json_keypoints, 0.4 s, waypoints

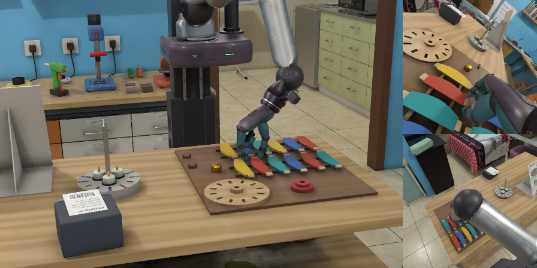R 557 44 27, 7 0 -100, 1 -100 0, 14, tips 15 27 124, 15 66 126, 6 44 74, -10 40 66, -22 39 60. Base. Camera 1966 -395 561, -93 20 -30, 21 98 -3
{"arm": {"points": [548.8, 44.0, 146.4, 556.6, 60.6, 26.7, 556.9, 26.9, 26.8], "thumb": [14.8, 26.6, 124.3], "index": [15.2, 66.5, 125.6], "middle": [5.8, 44.0, 74.4], "ring": [-9.7, 40.3, 66.3], "little": [-21.5, 38.8, 59.8]}, "base": [0.0, 0.0, 0.000]}

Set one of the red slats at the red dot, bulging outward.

{"arm": {"points": [549.4, 44.4, 144.6, 556.9, 57.1, 24.8, 557.2, 30.7, 24.9], "thumb": [14.8, 31.6, 124.3], "index": [15.2, 60.4, 125.6], "middle": [5.7, 43.9, 74.4], "ring": [-9.8, 40.4, 65.9], "little": [-20.7, 39.4, 59.6]}, "base": [-0.5, 0.5, 0.000]}
